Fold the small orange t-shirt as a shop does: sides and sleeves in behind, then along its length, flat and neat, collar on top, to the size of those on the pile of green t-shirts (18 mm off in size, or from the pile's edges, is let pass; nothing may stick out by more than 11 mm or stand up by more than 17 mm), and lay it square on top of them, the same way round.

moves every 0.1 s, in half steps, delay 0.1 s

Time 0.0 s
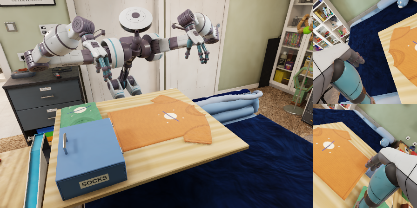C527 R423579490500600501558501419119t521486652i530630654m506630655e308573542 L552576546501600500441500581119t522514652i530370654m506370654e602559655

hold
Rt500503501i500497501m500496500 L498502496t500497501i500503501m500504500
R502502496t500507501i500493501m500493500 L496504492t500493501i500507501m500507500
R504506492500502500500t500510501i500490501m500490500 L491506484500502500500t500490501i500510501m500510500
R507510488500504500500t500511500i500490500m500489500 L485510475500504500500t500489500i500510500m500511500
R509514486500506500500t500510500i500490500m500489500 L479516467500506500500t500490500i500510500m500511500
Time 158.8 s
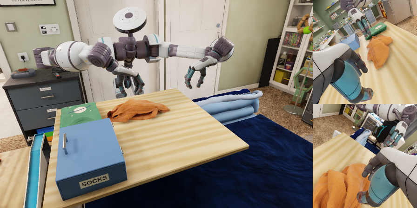C527 R460603483506600503591494541043t521526653i530589655m506590654e337565520 L545601500483598496588517545045t522475653i530410654m506409654e597588614

R563516517498496504500
R563522517498496504500
R561526515498494502500
R555528513498496502500
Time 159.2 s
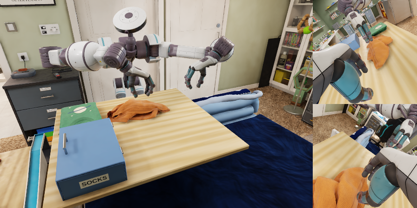C527 R474607486502600502590497544043t521526653i530589655m506590654e348563516 L545601500483599496588517545045t522475653i530410654m506409654e597588614

R548528510498496502500
R534522510498498502500e531512489
R522514507498498502500e520508493
R510508504
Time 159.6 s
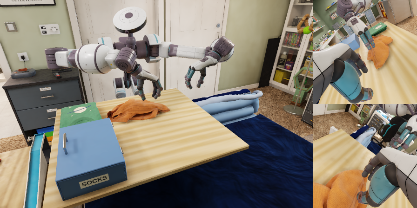C527 R483612488500600501588500547043t521526653i530589655m506590654e357564513 L545601500483598496588517545045t522475653i530410654m506409654e597588614

R502502500
hold
hold
hold
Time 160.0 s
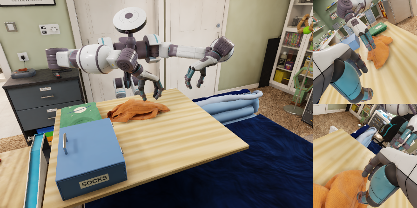C527 R483612488500600500588500547043t521526653i530589655m506590654e358564513 L545601500483598496588517545045t522475653i530410654m506409654e597588614

B500504500
B500512500
B500521500
B500527501
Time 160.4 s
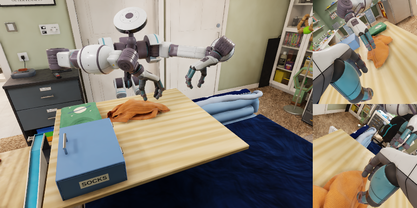C527 R485613489500600500588500547043t521526653i530589655m506590654e359564514 L547601501484599496588516545045t522475653i530410654m506409654e599588614

B500531501
B500531500
B500528500
B500521500
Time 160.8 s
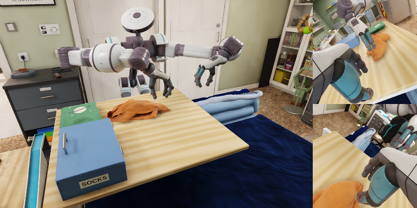C527 R499613494500600500588500547043t521526653i530589655m506590654e371564517 L560602505483598496588517545045t522475653i530410654m506409654e610588619

B500513500
B500505500
hold
hold
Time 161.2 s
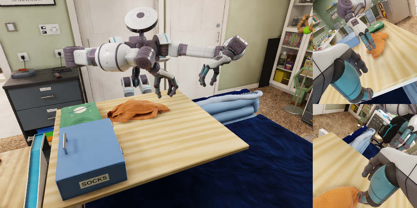C527 R503613495500600500588500547043t521526653i530589655m506590654e378564520 L565601507483598496588517545045t522475653i530410654m506409654e616588621

hold
hold
R502502500
R500510500
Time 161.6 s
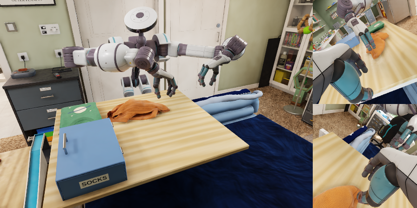C527 R503613495500600500588500547043t521526653i530589655m506590654e377564520 L565601507483598496588517545045t522475653i530410654m506409654e616588621

R500520500
R500530500
R502536500
R502540500
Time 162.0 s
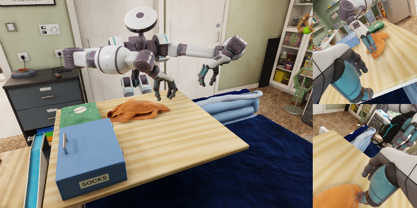C527 R503617495500600500588500547043t521526653i530589655m506590654e377565519 L565601507483598496588517545045t522475653i530410654m506409654e616588621

R500542500
R500542500
R502540500
R502532500
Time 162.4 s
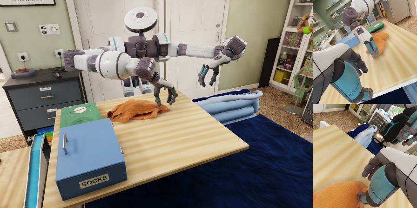C527 R503626495500600500588500547043t521526653i530589655m506590654e377569519 L565601507483598496588517545045t522475653i530410654m506409654e616588621

R500524500
R500514500
hold
hold
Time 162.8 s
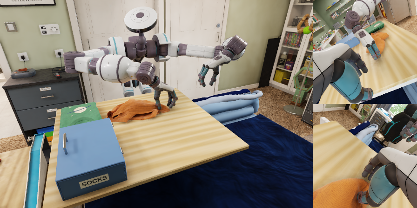C527 R503631495500600500588500547043t521526653i530589655m506590654e377571519 L565601507483598496588517545045t522475653i530410654m506409654e616588621

hold
hold
R500500500500502500500
R498500498
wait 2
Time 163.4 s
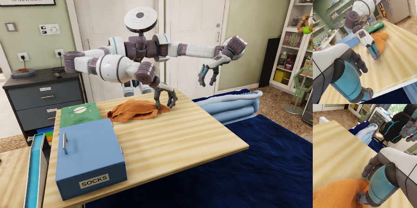C527 R503630495500600500589500546043t521526653i530589655m506590654e377571519 L565601507483598496588517545045t522475653i530410654m506409654e616588621

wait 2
R500502500
R500504500
R500506500
R500508500
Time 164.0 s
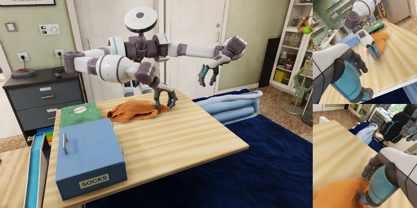C527 R503631495500600500589500546043t521526653i530589655m506590654e377571519 L565601507483598496588517545045t522475653i530410654m506409654e616588621

R500508500
R500508500
R500508500
Rt500501500
hold
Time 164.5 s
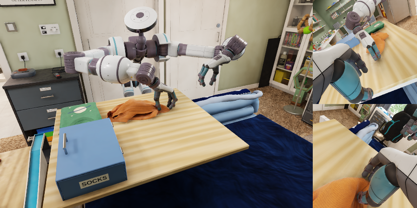C527 R503632495500600500589500546043t521526653i530589655m506590654e377571519 L565601507483598496588517545045t522475653i530410654m506409654e616588621

hold
Rt500503500i500497500m500498500
Rt500505500i500495500m500496500
Ri500495500m500496500
Rt500505500i500495500m500496500
Rt500505500i500495500m500496500
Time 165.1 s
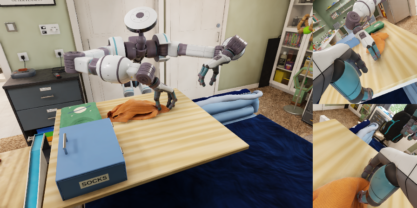C527 R503632495499600500589501546037t521528653i530585655m506586654e377571519 L565601507483598496588517545045t522475653i530410654m506409654e616588621

Rt500505500i500495500m500496500
Rt500506500i500495500m500496500
Rt500506500i500495500m500496500
Rt500506500i500495500m500496501
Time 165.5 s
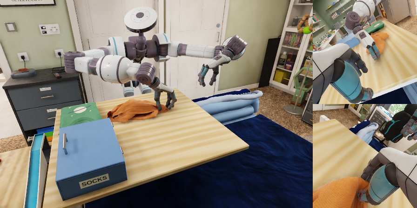C527 R503632495499600500589501546028t521531654i530579655m506581654e377571519 L565601507483598496588517545045t522475653i530410654m506409654e616588621

Rt501507499i500495500m500496500
R502506500t501507499i500495500m500495500
Rt501507500i500494500m500495500
Rt500505500i500494500m500495500
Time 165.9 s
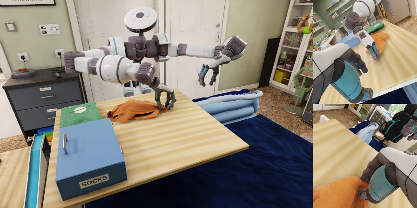C527 R503632495499600500589501546017t521537653i530573655m506576654e377571519 L565601507483598496588517545045t522475653i530410654m506409654e616588621

R500508500t500505500i500494500m500495500
R500508500t500507500i500494500m500495500
Rt500502499i500493499m500495500
Rm500495500
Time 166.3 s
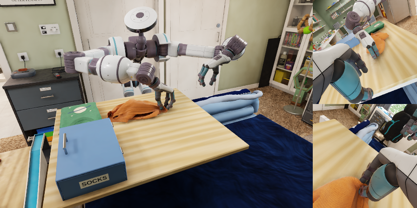C527 R503632495500600500589501546007t521541654i530566655m506570655e377571519 L565601507483598496588517545045t522475653i530410654m506409654e616588621

Rm500494500
Rm500494500
R500506500t501505499i500498499m500499499
Rt502516496i499490496m500497497
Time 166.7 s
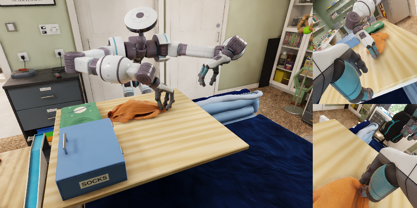C527 R503632495500600500589500546002t521540653i530562655m506563655e377571519 L565601507483598496588517545045t522475653i530410654m506409654e616588621

Rt503526492i499484493m501494496
R500508500t503529490i499481492m501492496
hold
Rt503528489i499480491
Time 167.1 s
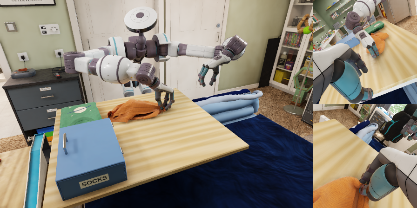C527 R503632495500600500589500546000t521543653i530562655m506562653e377571519 L565601507483598496588517545045t522475653i530410654m506409654e616588621

Rt503529489i499480491m500492496
hold
hold
hold
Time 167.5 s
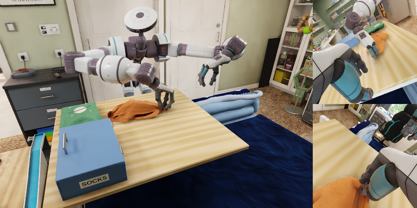C527 R503632495500600500589500546000t521544653i531561654m505561653e377571519 L565601507483598496588517545045t522475653i530410654m506409654e616588621

hold
hold
hold
hold
hold
hold
R500508500
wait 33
R500500500
R498492502 L498502498
R496476502500504500500 L496500496498500498500
R492458504500506500500 L492500496498502498500
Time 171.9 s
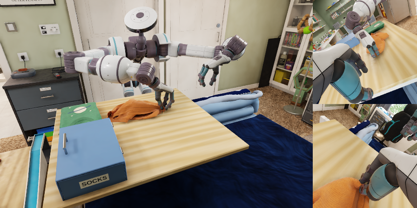C527 R503631495500600500589500546000t521544653i531561654m505561653e377571519 L565601507483598496588517545045t522475653i530410654m506409654e616588621

R486444505500506498500 L488498495496502498500
R482440505500506498500 L486502493496502496500
R478438503500510500500 L484502491
R476438503500516500500 L483502487500502496500
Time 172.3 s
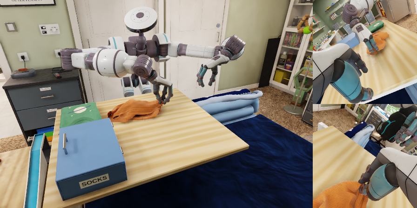C527 R500621496500600500591500542000t521544653i531561654m505561653e373566521 L562601506485599494589516543045t522475653i530410654m506409654e616588620

R470438503502518500500t504529489 L479502485
R464438500502520500500e459474520 L473502483500502496500
R462440502500520500500e457476522 L471502481500502496500
R458442500500520500500 L469500479502502496500
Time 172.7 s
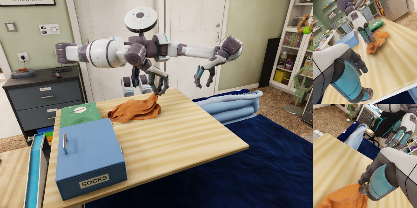C527 R494608497500600500595500531000t521544653i532561655m505561653e365559524 L558602503488599494590514542045t522475653i530410654m506409654e614588615

R456446500500520500500 L465500478502502496500e483488469
R452450498500520500500 L463502478e483488469
R450456500500520500500 L463504478500502496500e483492471
R450460500502520500500 L463504476502502496500
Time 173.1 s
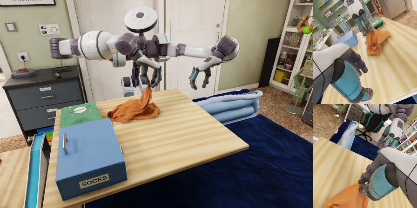C527 R485596497500600500599500516000t521544653i532561655m505561653e355553530 L551602498490599495590511541045t522475653i530410654m506409654e610586609

R450466500502522500500 L459504476
R448472498500522500500 L457504476502502496500
R446476500500522500500 L455504478
R444476499500522500500 L453504476500502496500e477492469
